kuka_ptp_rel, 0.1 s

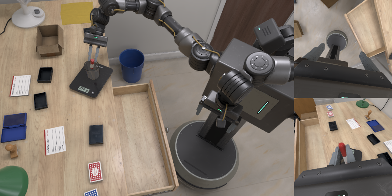R joints 83 115 -70 86 -64 41 38, 318 -712 351, 74 31 -59, 53 -82 22, 19. L joints 160 -10 -117 87 -42 70 -158, 381 -70 524, 0 0 -100, 0 -100 0, 110. Torso joints 693. Camera 861 -81 1276, -47 -26 -84, -56 83 5

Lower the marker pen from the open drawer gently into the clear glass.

R: PTP_REL {A1 0.88, A2 0.18, A3 -2.90, A4 -0.28, A5 1.65, A6 0.15, A7 -0.71}
R: GRIP(0.0)
L: PTP_REL {A1 0.00, A2 -0.05, A3 -0.01, A4 -0.06, A5 0.00, A6 0.03, A7 0.00}
